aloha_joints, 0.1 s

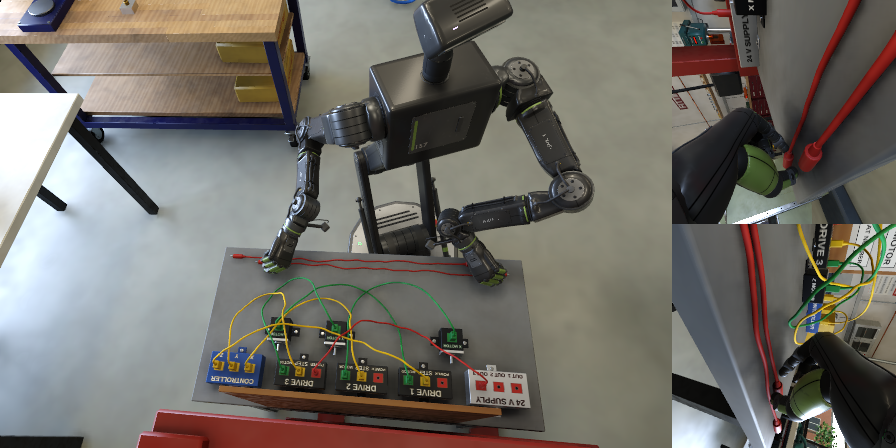R joints -45 13 35 135 -12 -57 -10, 187 -542 12, -16 -75 -64, 98 -20 -1, 13, tips 12 27 124, 15 65 126, 6 43 74, -10 40 66, -22 39 59. L joints 80 5 -122 107 34 -112 81, 414 95 11, 18 75 -63, -97 23 0, 11, tips 14 -28 124, 15 -65 125, 6 -43 74, -10 -40 66, -21 -39 59. Torso joints 455. Base. Camera 718 -380 1137, -47 6 -88, 26 96 -8
[1.392, 0.089, -2.126, 1.866, 0.595, -1.959, 1.405, 0.11, 0.014, -0.028, 0.124, 0.015, -0.065, 0.125, 0.006, -0.043, 0.074, -0.010, -0.040, 0.066, -0.021, -0.039, 0.059, -0.784, 0.224, 0.616, 2.352, -0.205, -0.997, -0.172, 0.13, 0.012, 0.027, 0.124, 0.015, 0.065, 0.126, 0.006, 0.043, 0.074, -0.010, 0.040, 0.066, -0.022, 0.039, 0.059, 0.455, 0.000, 0.000, 0.000]

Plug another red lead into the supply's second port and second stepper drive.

[1.388, 0.090, -2.127, 1.863, 0.596, -1.945, 1.403, 0.11, 0.016, -0.028, 0.124, 0.016, -0.066, 0.126, 0.006, -0.043, 0.074, -0.010, -0.040, 0.065, -0.022, -0.039, 0.059, -0.784, 0.224, 0.614, 2.345, -0.202, -0.993, -0.171, 0.12, 0.015, 0.028, 0.124, 0.014, 0.065, 0.126, 0.006, 0.044, 0.075, -0.010, 0.040, 0.065, -0.021, 0.039, 0.060, 0.455, 0.000, 0.000, 0.000]
